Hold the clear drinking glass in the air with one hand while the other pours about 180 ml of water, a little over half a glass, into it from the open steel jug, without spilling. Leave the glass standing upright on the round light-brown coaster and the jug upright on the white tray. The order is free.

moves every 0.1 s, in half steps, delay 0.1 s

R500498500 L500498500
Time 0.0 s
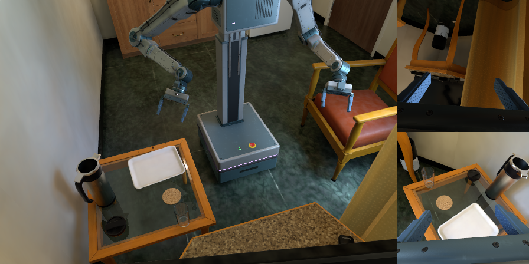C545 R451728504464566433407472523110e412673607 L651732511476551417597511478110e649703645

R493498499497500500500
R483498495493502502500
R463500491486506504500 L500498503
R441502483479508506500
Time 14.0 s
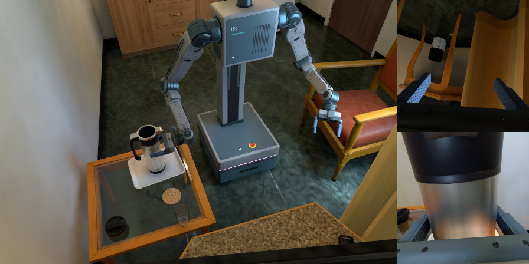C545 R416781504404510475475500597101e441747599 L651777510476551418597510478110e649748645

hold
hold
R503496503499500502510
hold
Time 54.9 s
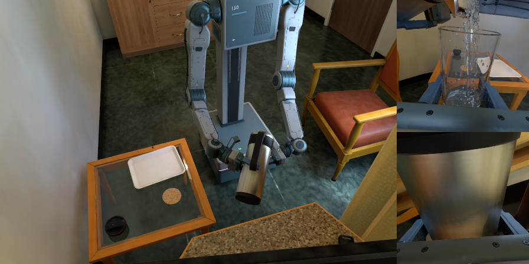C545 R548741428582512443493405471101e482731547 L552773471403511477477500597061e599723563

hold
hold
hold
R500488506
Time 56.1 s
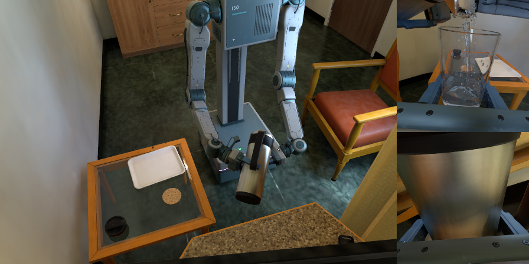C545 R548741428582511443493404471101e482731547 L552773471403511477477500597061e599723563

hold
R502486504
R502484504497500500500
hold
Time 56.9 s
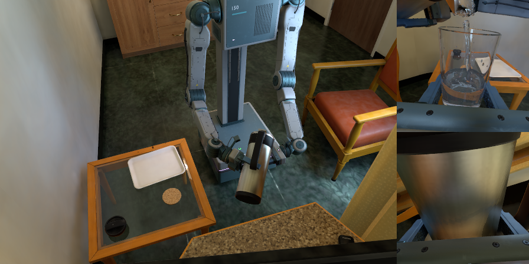C545 R548740428582511443493404472101e482731547 L552773471403511477477500597061e599723563

hold
hold
hold
R502486504497500500500
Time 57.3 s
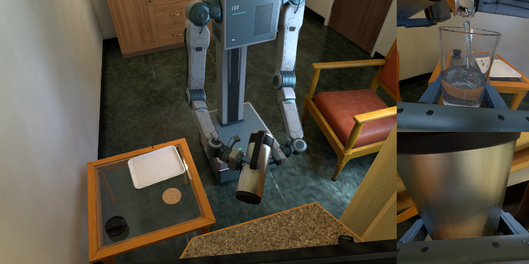C545 R548740428582511443494404472101e481731548 L552773471403511477477500597061e599723563

R502484504494500500500
hold
hold
hold
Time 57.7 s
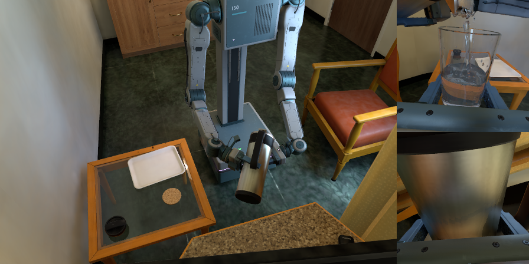C545 R548740428582511443494404473101e481731548 L552773471403511477477500597061e599723563

hold
hold
R500494503501500498500
R500502503507500498500
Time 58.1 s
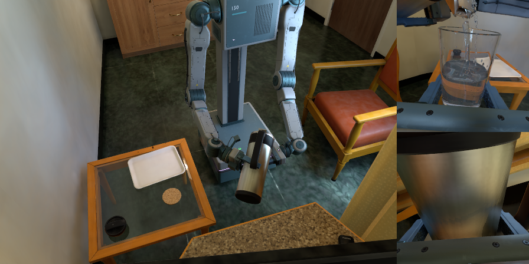C545 R548740428582511443494404473101e482731548 L552773471403511477477500597061e599723563

R499516502515502495500
R494526500524502491500
R486530501530504487500
R475528502534506485500
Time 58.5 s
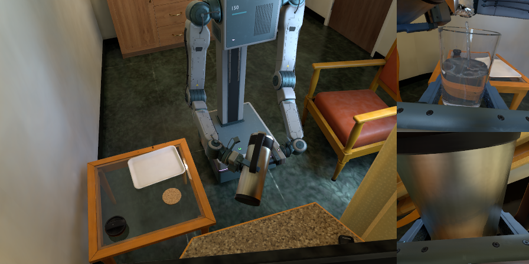C545 R547745427582514444489409461101e482731547 L552773471403511477477500597061e599723563

R457522507536510483500
R440514514534512485500
R422508525532514485500
R412504534529514485500
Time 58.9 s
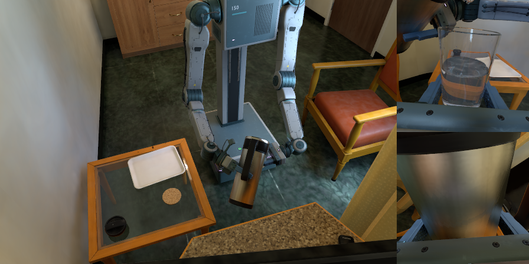C545 R538750428580520443478421443101e475730549 L552773471403511477477500597061e599723563

R404508546526514485500
R401508552523514486500
R402510558519512487500
R401510559518510489500
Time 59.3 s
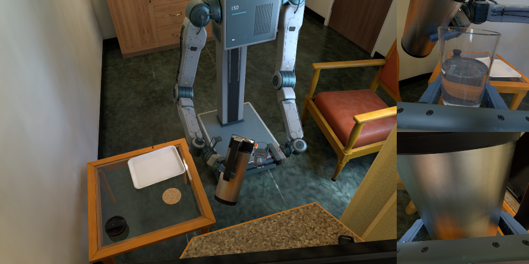C545 R522753436577522440467433433101e461729557 L552773471403511477477500597061e599723563

R402510560518510489500
R404510562516510490500
R402512563515510489500
R404512565515508489500
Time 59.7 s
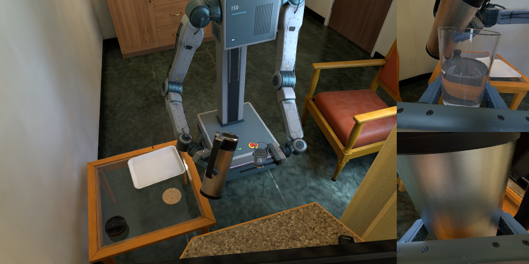C545 R506756445575524438459443428101e446725567 L552773471403511477477500597061e599723563

R404514565514508491500
R405514566514508491500
R405514566514508491500
R405514566514508491500
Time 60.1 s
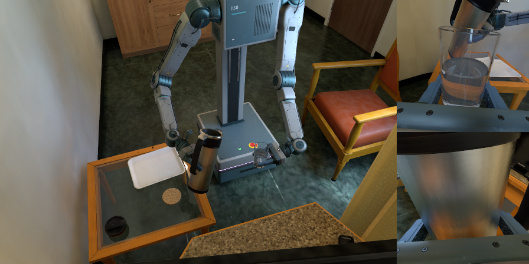C545 R490760455573525437452453426101e432718575 L552773471403511477477500597061e599723563

R405516566514508491500
R404518567514508491500
R405518569513508488500
R405518569513508488500
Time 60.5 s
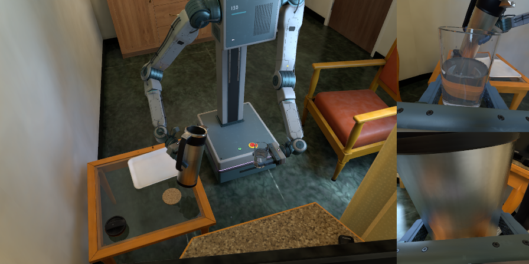C545 R475764465572526436446463424101e421709581 L552773471403511477477500597061e599723563

R407518567513508488500
R407518567515508489500
R407520567515508489500
R405520569513508488500
